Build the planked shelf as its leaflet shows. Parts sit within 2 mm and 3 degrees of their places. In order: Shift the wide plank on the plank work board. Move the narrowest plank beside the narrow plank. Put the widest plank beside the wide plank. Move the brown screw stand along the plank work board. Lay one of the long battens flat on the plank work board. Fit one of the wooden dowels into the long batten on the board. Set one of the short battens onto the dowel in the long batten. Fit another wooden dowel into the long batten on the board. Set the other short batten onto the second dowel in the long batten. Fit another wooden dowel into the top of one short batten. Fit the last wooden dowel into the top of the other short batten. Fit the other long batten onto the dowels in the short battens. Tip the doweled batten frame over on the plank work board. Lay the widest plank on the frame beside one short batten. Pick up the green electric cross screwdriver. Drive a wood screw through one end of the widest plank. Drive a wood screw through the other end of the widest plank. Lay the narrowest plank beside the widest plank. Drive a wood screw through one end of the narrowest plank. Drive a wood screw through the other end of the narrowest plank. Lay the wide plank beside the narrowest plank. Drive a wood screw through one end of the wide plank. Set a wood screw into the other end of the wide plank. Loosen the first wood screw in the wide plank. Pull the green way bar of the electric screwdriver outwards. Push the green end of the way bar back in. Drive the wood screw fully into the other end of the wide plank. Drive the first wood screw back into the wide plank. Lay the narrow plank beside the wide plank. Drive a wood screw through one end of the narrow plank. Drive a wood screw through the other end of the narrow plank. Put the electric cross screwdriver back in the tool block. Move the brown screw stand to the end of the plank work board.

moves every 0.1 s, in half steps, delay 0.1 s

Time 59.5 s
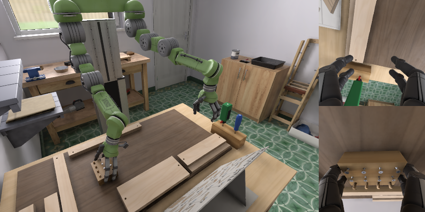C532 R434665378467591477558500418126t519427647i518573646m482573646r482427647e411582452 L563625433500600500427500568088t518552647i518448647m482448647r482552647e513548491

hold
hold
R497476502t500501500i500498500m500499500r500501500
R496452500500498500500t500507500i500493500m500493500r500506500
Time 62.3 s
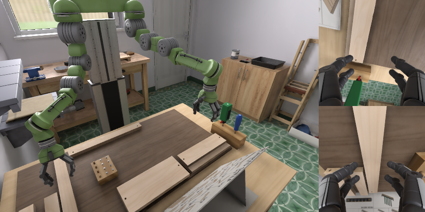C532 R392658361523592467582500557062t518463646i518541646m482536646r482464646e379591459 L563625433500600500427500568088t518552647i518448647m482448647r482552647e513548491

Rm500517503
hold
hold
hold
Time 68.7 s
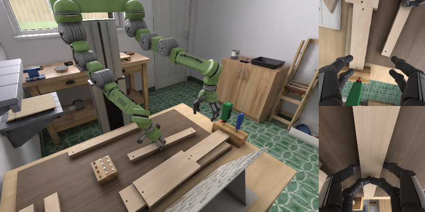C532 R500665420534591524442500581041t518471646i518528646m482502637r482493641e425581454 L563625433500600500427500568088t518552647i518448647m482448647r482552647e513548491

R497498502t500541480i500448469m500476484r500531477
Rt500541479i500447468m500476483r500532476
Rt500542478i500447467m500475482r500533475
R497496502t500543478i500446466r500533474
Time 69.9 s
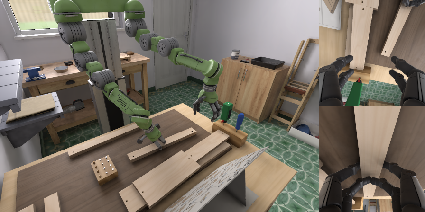C532 R501665419534591524442500581045t518469646i518530646m482504636r482491641e425581454 L563625433500600500427500568088t518552647i518448647m482448647r482552647e513548491

Rt500499500i500501500m500504501
Rt500496500i500504500m500507502r500494501
Rt500490500i500510500m500522507r500481504
Rt500491500i500508500m500525508r500479504
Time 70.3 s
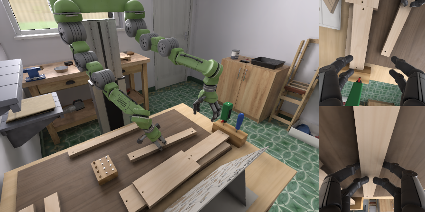C532 R501665419534591524442500581051t518465646i518532646m482511639r482484642e425581454 L563625433500600500427500568088t518552647i518448647m482448647r482552647e513548491

Rt500497500i500503500m500521506r500483503
Rt501502500m500512502r500488502
Rt501504500m500506501r500495501
hold
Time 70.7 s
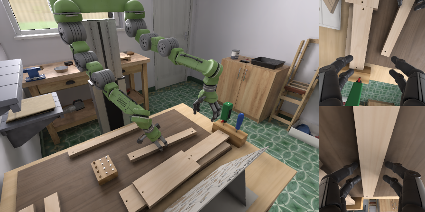C532 R500665419534591524442500581061t518461646i518538646m482535646r482463647e425581454 L563625433500600500427500568088t518552647i518448647m482448647r482552647e513548491

Rt500502500
hold
Rr500501500
hold
hold
R495498503
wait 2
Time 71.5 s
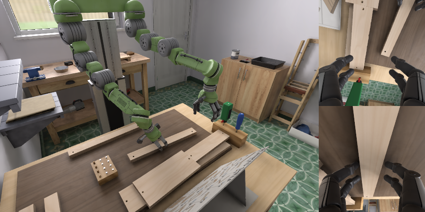C532 R500665419534591524442500581059t519463646i518537646m482537646r482463647e425581454 L563625433500600500427500568088t518552647i518448647m482448647r482552647e513548491

hold
R496480500t500505500i500495500m500495500r500505500e504498495 L494480506e498506501
R492462498500502500500t500510500i500490500m500490500r500511500 L494462506
R477448481500508500500t500512500i500488500m500488500r500512500 L494440506e498510504
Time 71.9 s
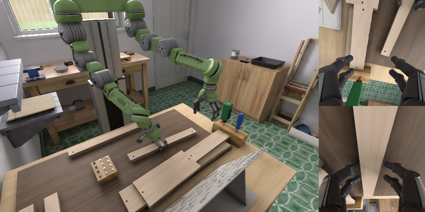C532 R500663419534591524442500581053t519466646i518535646m482535646r482466647e425582454 L563623433500600500427500568089t518552647i518448647m482448647r482552647e513548492

R459448461500516500500t500512500i500488500m500488500r500513500 L494428506
R444454438500520500500t500511500i500488500m500488500r500512500 L493424504
R438466427500520500500t500505500i500495500m500495500r500506500 L493432504
R441474428500518500500t500504500i500495500m500495500r500504500 L495446503
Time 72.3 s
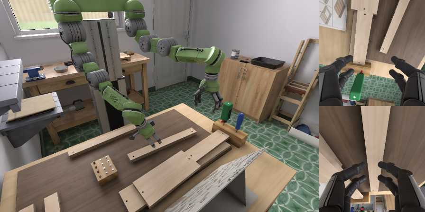C532 R492653410537591520451501587024t519481646i518521647m482520647r482481647e418582455 L563610433501600499427501568089t518552647i518448647m482448647r482552647e512548493

R448478437500514500500t500503499i500495499m500495499r500506498 L497460502
R460482454500510500500t500513495i500481493m500481493r500520492 L498476504
R471486468500506500500t500501499i500498499m500498499r500503499
R484490484t500497502i500504502m500504502r500494502 L497498506
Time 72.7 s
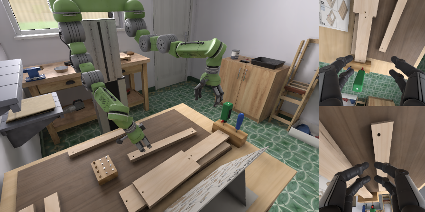C532 R483650398539591517460500592004t519489644i518509643m482509643r482493643e413581450 L563603433501600500427501568089t518552647i518448647m482448647r482552647e512543492

Rr500490504
hold
hold
hold
hold
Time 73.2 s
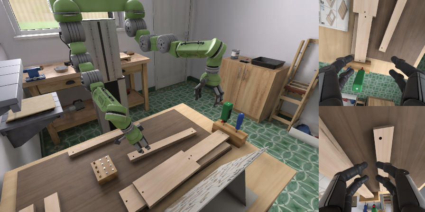C532 R481649396538591516460500592017t519484647i518517647m482516647r482484647e413580449 L563603433500600500427500568089t518552647i518448647m482448647r482552647e512543493

hold
R499500503 L494498506
hold
hold
hold
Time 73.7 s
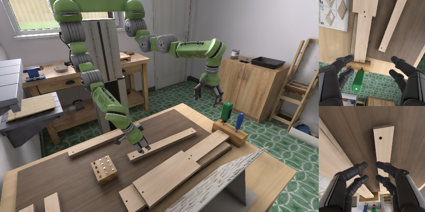C532 R481649396538591516460500592017t519484647i518517647m482516647r482484647e413580449 L563603433500600500427500568089t518552647i518448647m482448647r482552647e512544493

hold
B503503500
B510510500
B521521500
L505502501 B531532500
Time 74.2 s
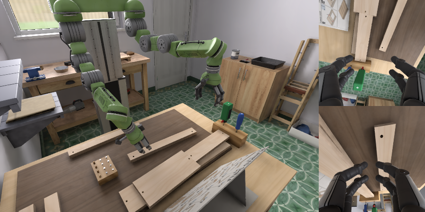C532 R484649396539591516460501592017t519484647i518517647m482516647r482484647e415580448 L564602433501600500427501568089t518552647i518448647m482448647r482552647e514544492

R512502500 B538540501
R512502500499500503500 B542544501
B542543501
B539539500
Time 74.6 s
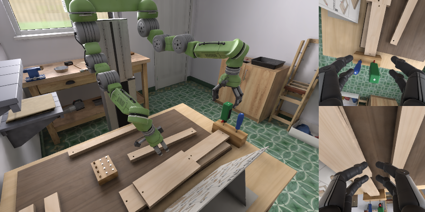C532 R508650392538591516460500592017t519484647i518517647m482516647r482484647e436580445 L589603430500600500426500568089t518552647i518448647m482448647r482552647e535543489

R489494504 B531532500
B522523500
B510511500
hold
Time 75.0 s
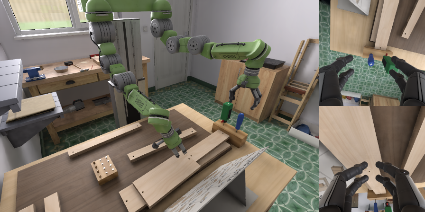C532 R525650390538591516460500592017t519484647i518517647m482516647r482484647e454580443 L606603427500600500426500568089t518552647i518448647m482448647r482552647e553544487

hold
hold
hold
hold
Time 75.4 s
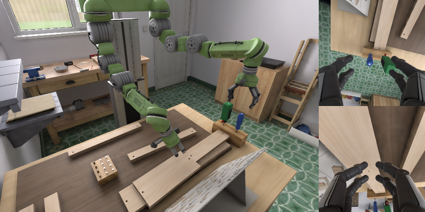C532 R523649390538591516460501592017t519484647i518517647m482516647r482484647e455580443 L604602427501600500426501568089t518552647i518448647m482448647r482552647e554543487

hold
L500500504
hold
hold
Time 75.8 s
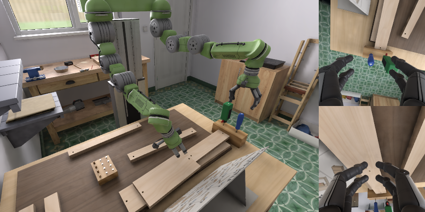C532 R524649390538591516460500592017t519484647i518517647m482516647r482484647e455580442 L606603427500600500426500568089t518552647i518448647m482448647r482552647e554543486

hold
R474498494
R450498485500502500500
R421490474502506496500
